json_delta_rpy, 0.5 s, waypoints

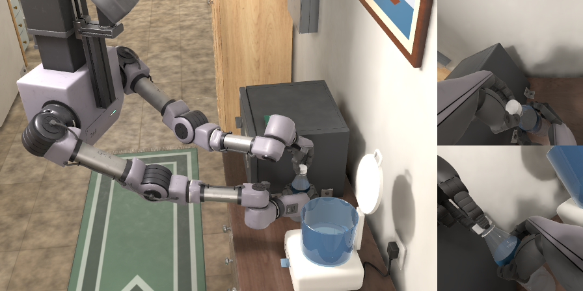R 690 151 122, -7 97 -23, 100 7 0, 48, tips 16 13 124, 23 75 125, 5 77 125, -14 78 122, -34 75 109. L 690 147 208, 0 0 -100, -36 -93 0, 23, tips 15 -25 124, 22 -65 126, 5 -62 125, -12 -43 56, -28 -40 51. Base. Camera 961 -1220 1263, -31 76 -57, 94 34 -5

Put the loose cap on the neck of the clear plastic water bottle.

{"right": {"position": {"x": -0.6, "y": 0.0, "z": -0.1}, "rotation": {"roll": 0.1, "pitch": 0.0, "yaw": 0.0}, "grip": 0.35, "thumb": {"thumb_x": 2.1, "thumb_y": 44.6, "thumb_z": -14.9}, "index": {"index_x": -1.8, "index_y": -24.1, "index_z": -6.2}, "middle": {"middle_x": 0.0, "middle_y": -13.8, "middle_z": -4.0}, "ring": {"ring_x": 0.0, "ring_y": -6.7, "ring_z": -0.9}, "little": {"little_x": -3.0, "little_y": -3.9, "little_z": 0.0}}, "left": {"position": {"x": -1.0, "y": -2.1, "z": -1.0}, "rotation": {"roll": -0.2, "pitch": 0.1, "yaw": -50.3}, "grip": 0.08, "thumb": {"thumb_x": 2.5, "thumb_y": -28.4, "thumb_z": -10.0}, "index": {"index_x": -1.0, "index_y": 16.8, "index_z": -5.6}, "middle": {"middle_x": 0.0, "middle_y": 12.1, "middle_z": -5.1}, "ring": {"ring_x": 0.2, "ring_y": 0.4, "ring_z": 0.0}, "little": {"little_x": 0.4, "little_y": 0.6, "little_z": 0.5}}, "base": {"forward": 0.0, "left": -0.3, "turn_left": 0.0}}
